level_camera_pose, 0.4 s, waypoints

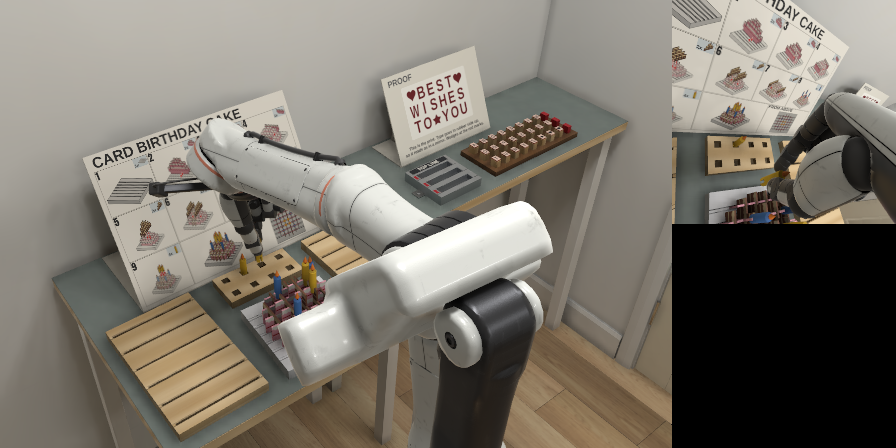R -133 799 962, 13 99 0, 2 0 100, 0, tips 21 52 176, 23 81 178, 9 62 91, -14 58 81, -31 59 73. Base. Camera 973, 0 62 78, 100 0 0
R467700490513599500502500600000t500500500i500500500m500500500r500500500l500500500 B500500500

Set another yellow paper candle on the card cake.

R482695481514599499504500600000t501508498i501493498m500501498r499503498l500501500
